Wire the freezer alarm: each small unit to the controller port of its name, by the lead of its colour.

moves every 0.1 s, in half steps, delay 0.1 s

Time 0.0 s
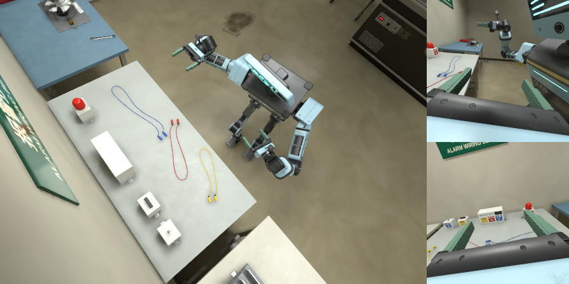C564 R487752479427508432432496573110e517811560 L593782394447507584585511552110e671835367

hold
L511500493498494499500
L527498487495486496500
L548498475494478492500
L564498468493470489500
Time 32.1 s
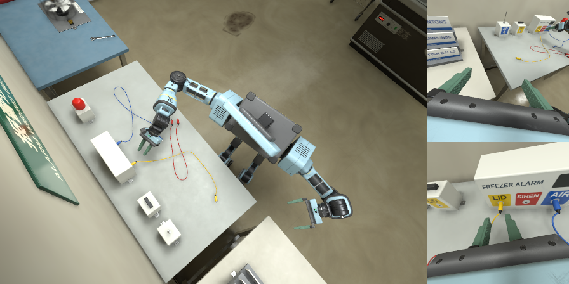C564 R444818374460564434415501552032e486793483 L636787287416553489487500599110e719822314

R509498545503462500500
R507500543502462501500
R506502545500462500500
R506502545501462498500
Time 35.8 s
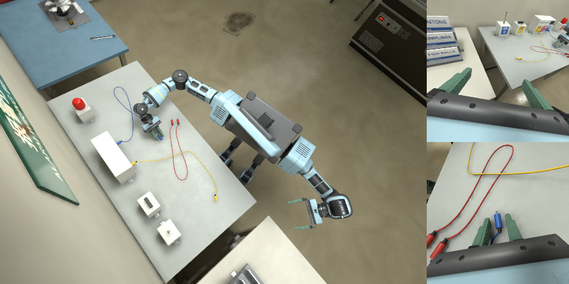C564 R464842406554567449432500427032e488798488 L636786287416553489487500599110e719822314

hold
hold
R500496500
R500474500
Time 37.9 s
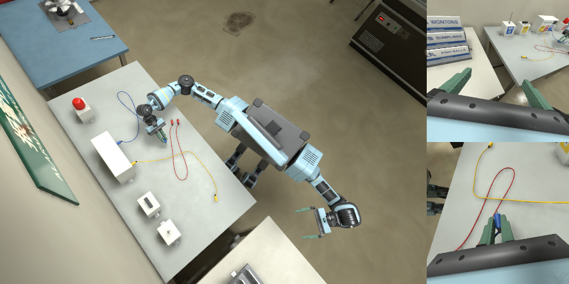C564 R475829393554567449432500427013e501796474 L646786274416553489487500599110e732822300

B508537500
B508538500
B508538500
B508537500
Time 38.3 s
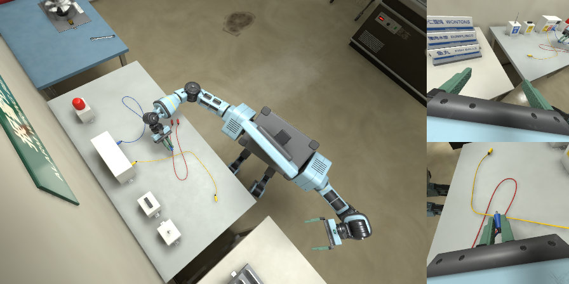C564 R485829381554567449432500427013e511796461 L657787261416553489487500599110e742822287

B507535500
B507533500
B507531500
B506528500
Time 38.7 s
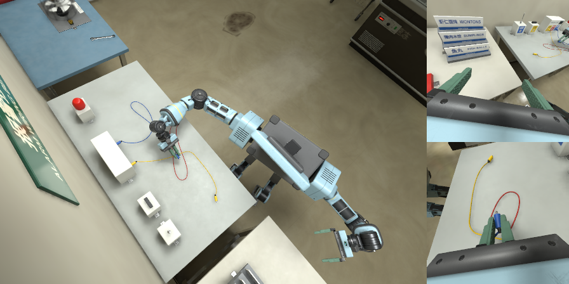C564 R495829369554567449432500427013e521796450 L667786250416553489487500599110e752822276

B505524500
B504519500
B503515500
B502510500
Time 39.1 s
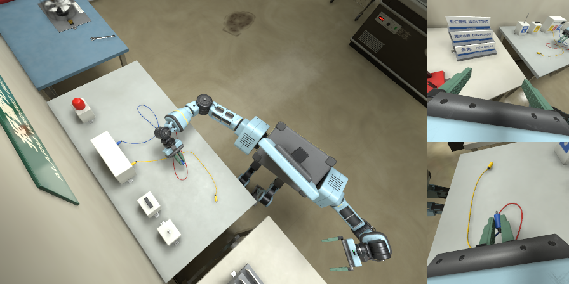C564 R502829361554567449432500427013e527796443 L674787241416553489487500599110e758822269

B501505500
hold
hold
hold
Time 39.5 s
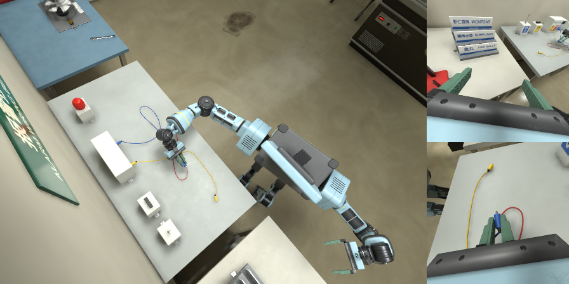C564 R503829360554567449432500427013e528796442 L675786240416553489487500599110e759822268

hold
hold
hold
R498498477500510500500
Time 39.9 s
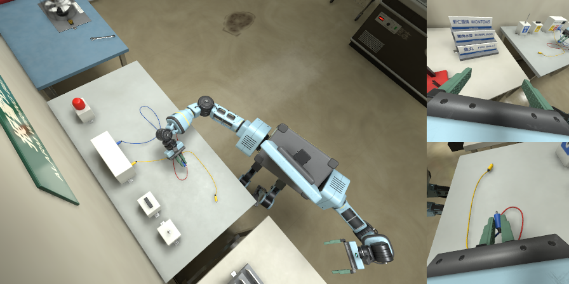C564 R503829360554567449432500427013e528796442 L675786240416553489487500599110e759822268

R496498449500520500500
R496496425500528500500
R495496414500536500500
R496494410499538502500
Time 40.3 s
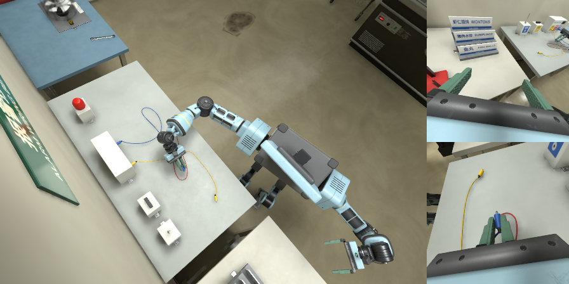C564 R502828346544567440419500442013e526795439 L675787240416553489487500599110e759822268

R496494410499538502500
R498494411499540502500
R496496412500540500500
R498494416498538499500
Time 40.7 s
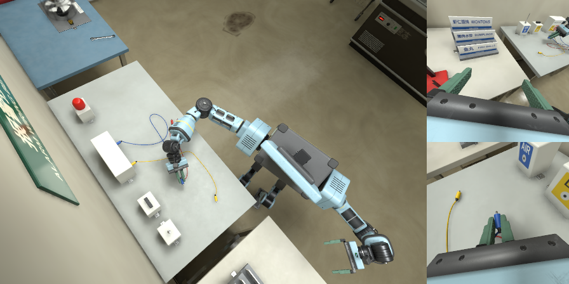C564 R501827329527567431407500463013e524791434 L675787240416553489487500599110e759822268

R500494418500538500500
R503496423499540502500e487478460
R505496427499540502500e488478458
R509496434500538500500e491468455
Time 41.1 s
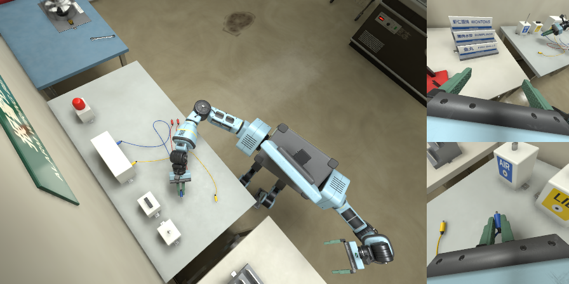C564 R502827310504568426400500495013e521786425 L675786240416553489487500599110e759821268

R511496438500538500500
R514496444500540500500
R519496450498540499500
R522496459498538499500
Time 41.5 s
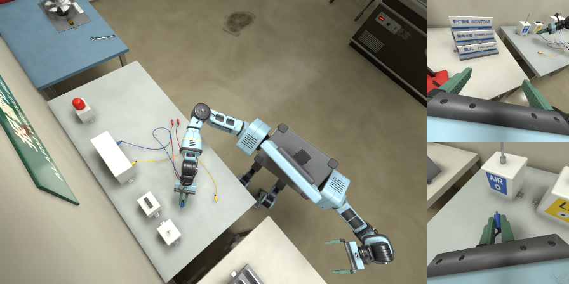C564 R504826299486568428402500519013e520776413 L675786240416553489487500599110e759822268

R524498466500538500500
R525498471500540500500
R525500474498540499500e501486440
R519504474498540499500
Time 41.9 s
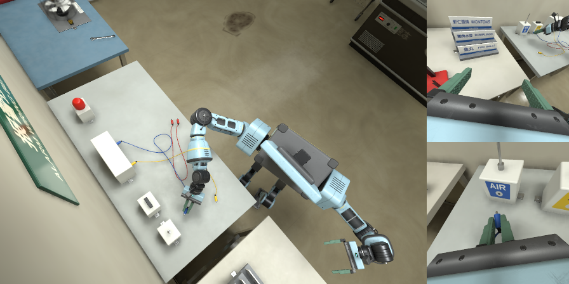C564 R510826292466568435411499546013e520771401 L675786240416553489487500599110e759821268

R509510474498538499500
R496516470500536500500
R486522470500534500500
R480522475500528500500
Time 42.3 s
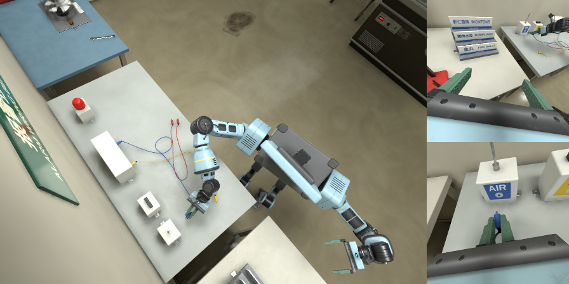C564 R511829286450568446427500568013e522769386 L675786240416553489487500599110e759822268

R477520480500520500500
R485510490
hold
hold
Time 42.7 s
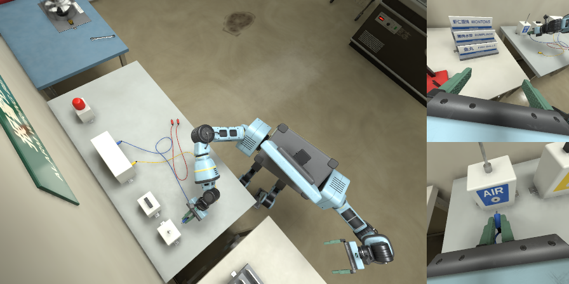C564 R507832283444568453435500576013e523770380 L675786240416553489487500599110e759822268

hold
hold
R489502491498502499500
R477504483
R474504481e499512486
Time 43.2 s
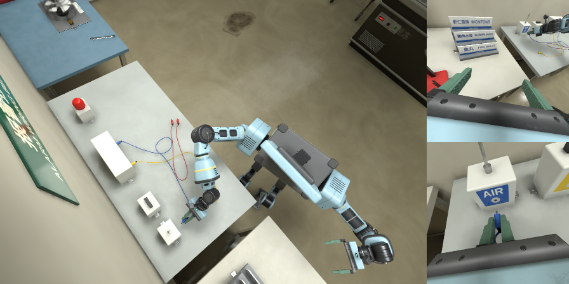C564 R506832282444568453436500577013e523770379 L675786241416553489487500599110e759822268

R479502485e495518493
R484500488e497516492
R487500491e497514495
R489500491e498512493
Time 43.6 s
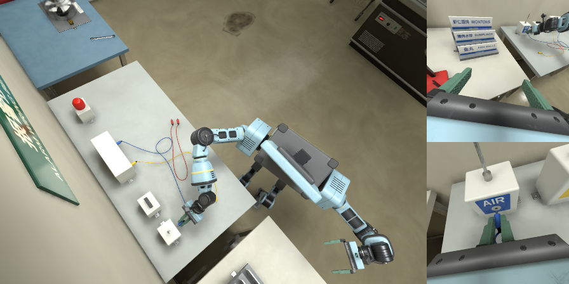C564 R501832278444568453436500577013e522773378 L675786240416553489487500599110e758822268

R488502490e499510492
R488502490
R486502488
R482504487
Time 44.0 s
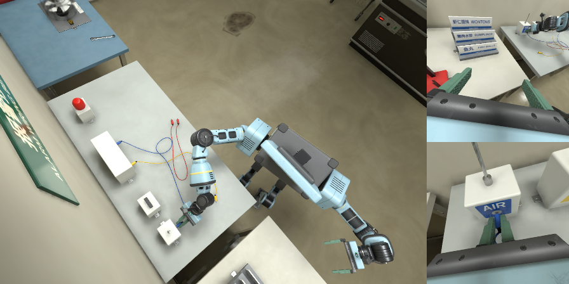C564 R500832277444568453436500577013e522774377 L675786241416553489487500599110e759822268

R479504485
R481504486
R487502491
R493500496
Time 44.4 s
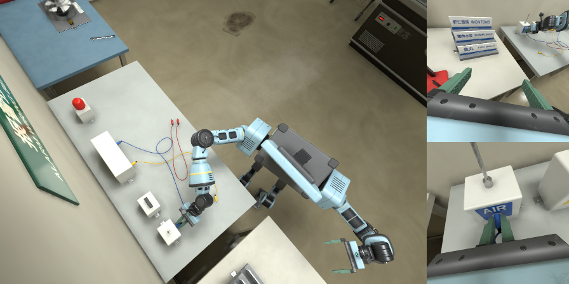C564 R499833276445569453436500577014e523775376 L675786241416553489487500599110e759822268

R500498500
R502498501
R502498501
hold
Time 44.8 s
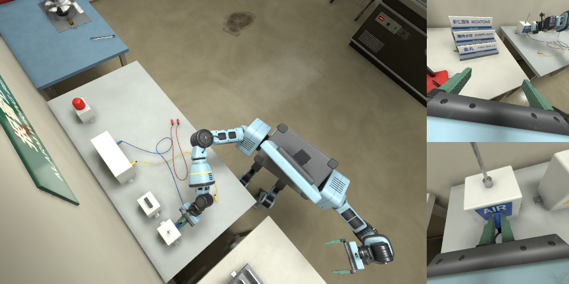C564 R499833276444568453436501577014e522774376 L675787240416553489487500599110e758822268

hold
R502498501500502500518
hold
hold
hold
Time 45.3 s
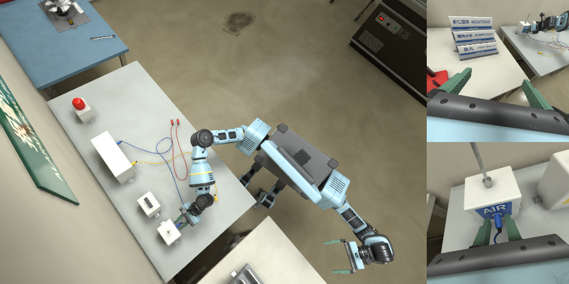C564 R499832276444568453437501577032e523774376 L675786240416553489487500599110e759822268

R506490505500498500500
R519468514
R536446529500494500500
R554434544501486498500
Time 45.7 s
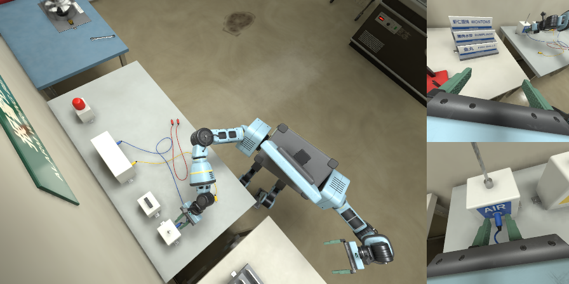C564 R502828278444568452436501576032e523771380 L675787240416553489487500599110e759822268

R560430549505478497500e498470570
R556430548511472491500e499476568
R547432546516470487500e503478561
R539434544519468484500e506480548
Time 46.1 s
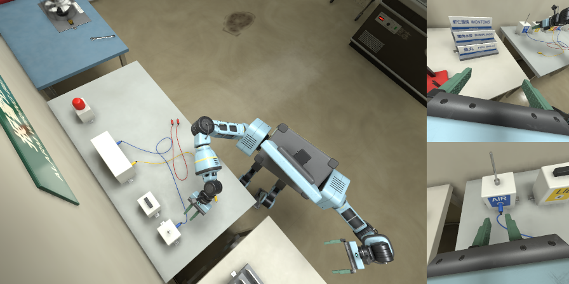C564 R514813289456573447424500564032e523765394 L675786240416553489487500599110e758822268

R537442543520468486500e506486539
R537452545518466489500
R541468554515464492500
R544484559510464495500
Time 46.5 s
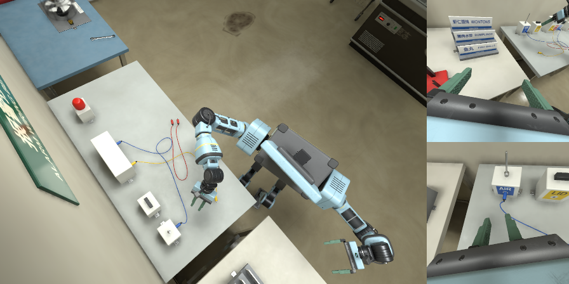C564 R522801298475582449410500544032e524763404 L675787240416553489487500599110e759822268

R546504563504464498500
R547524565497462500500
R549544566490462502500
R547558565485466503500
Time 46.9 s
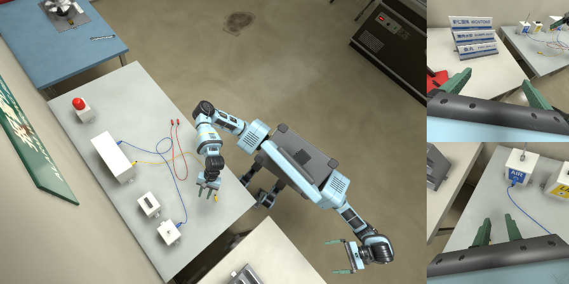C564 R533805314492582443401500514032e523772420 L675786240416553489487500599110e759822268

R547570562480468501500
R547578556479470500500
R543580545480470499500
R539574528483470498500
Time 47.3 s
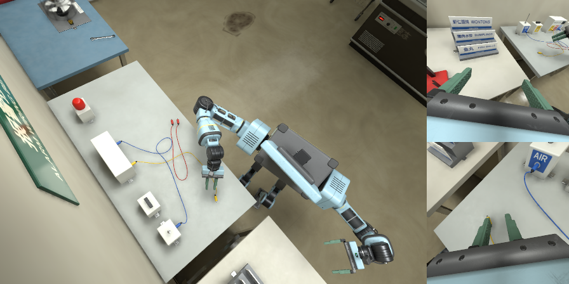C564 R542819325504574432400500494032e526791439 L675786240416553489487500599110e759822268

R531564510489472498500
R521550497494478498500
R511532491498486499500
hold
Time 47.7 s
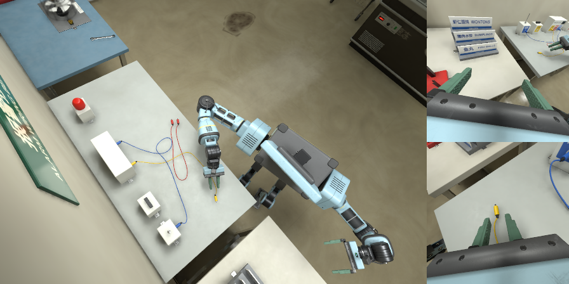C564 R548831327518568429403500476032e528796442 L675786240416553489487500599110e759822268

hold
hold
R500500500
R501502496
R507514480500502500500
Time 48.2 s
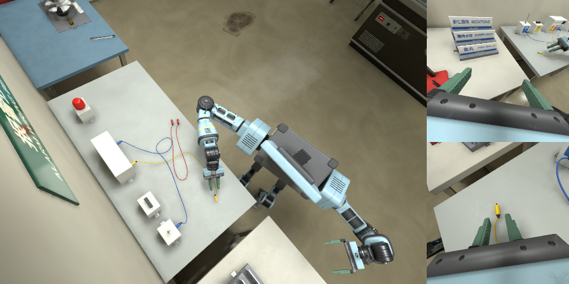C564 R548832326519568429403500475032e527796441 L675786240416553489487500599110e759822268

R514526462500506500500
R515532452500506500500e472476441
R514532454500504500500
R508530470
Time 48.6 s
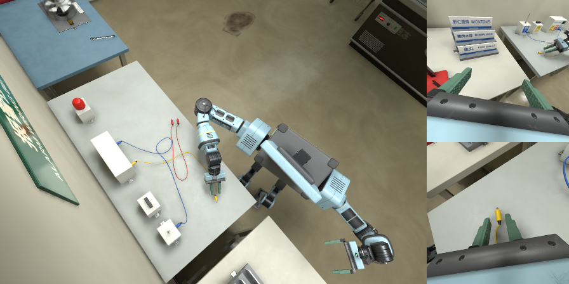C564 R551837318516568429402500478032e522791430 L675787240416553489487500599110e759822268

R503526484
R501520496
R500512500
hold
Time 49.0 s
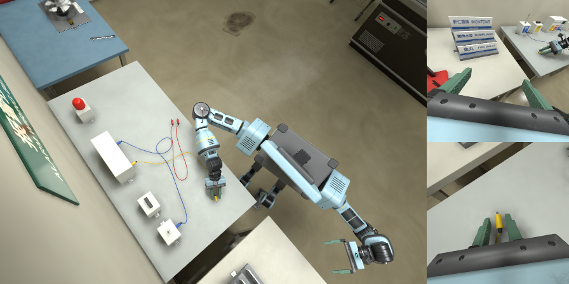C564 R552842315516568429402500478032e521790427 L675786240416553489487500599110e759822268

hold
R500500500500500500468
hold
hold
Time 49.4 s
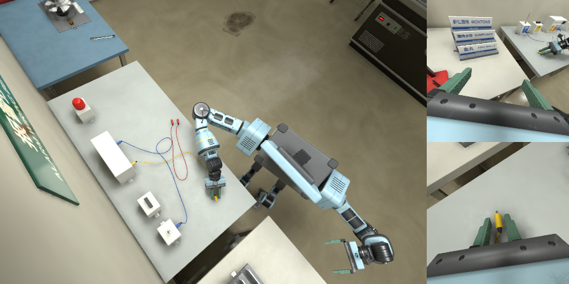C564 R552843315516568428402500478015e521790427 L675786240416553489487500599110e759822268

hold
R500496500
R500474500
R500450500
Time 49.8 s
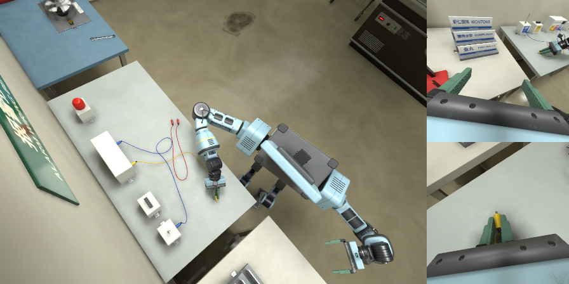C564 R552840315516568429402500478012e521790427 L675787240416553489487500599110e759822268

R500436500
R500440500
R500462500
R500486500
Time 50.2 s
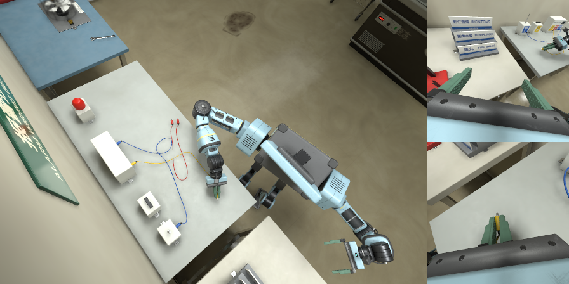C564 R552829315516568428402500478012e522787429 L675786240416553489487500599110e759822268

hold
R500500500
R497500500498502499500
R477498502500510500500
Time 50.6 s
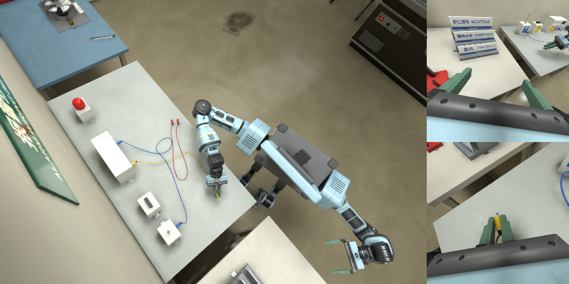C564 R551829315516568428402500479014e522787429 L675787240416553489487500599110e759822268

R455494503500518500500
R434490506502528501500
R418488509503536500500
R411488508503538500500
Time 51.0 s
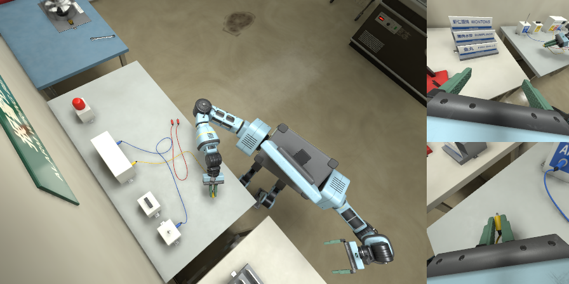C564 R541827316504569427400500494014e523788432 L675786240416553489487500599110e759822268

R411490508503538500500
R413492509503536500500
R411492511503538500500
R411492511502538501500e498500496
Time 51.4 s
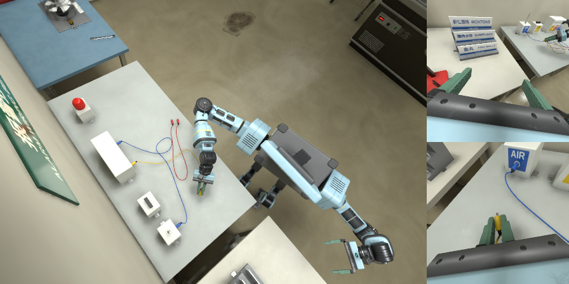C564 R522825318485570430402501522014e524788433 L675786240416553489487500599110e759822268

R413496509502538501500e495504493
R413500509501536498500e495500488
R413502509501536498500
R413508506503538500500
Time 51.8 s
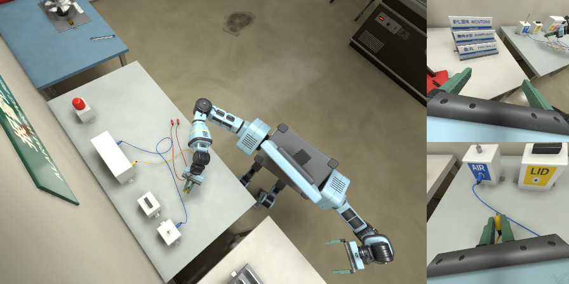C564 R503825320467571438412501548014e523788431 L675786240416553489487500599110e759822268

R414514502503538500500
R417520495501536498500
R425524486500532500500
R440524480500524500500
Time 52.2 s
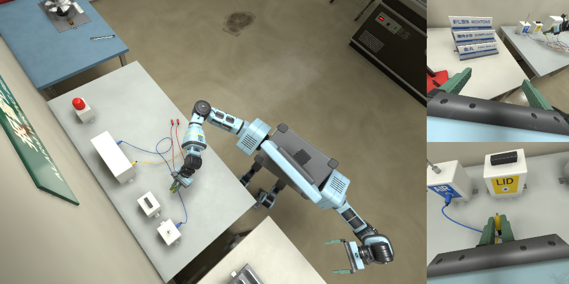C564 R485828320452572450428501569014e520784422 L675786240416553489487500599110e759822268

R459522480500516500500
R478514489500508500500
hold
hold
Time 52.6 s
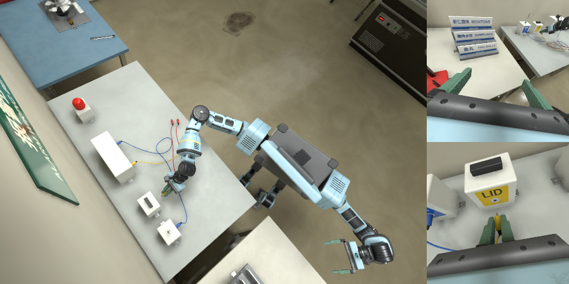C564 R477832317448573455436500577014e519783417 L675787240416553489487500599110e759822268

hold
R491498489
R480498480500502503500
R477500480
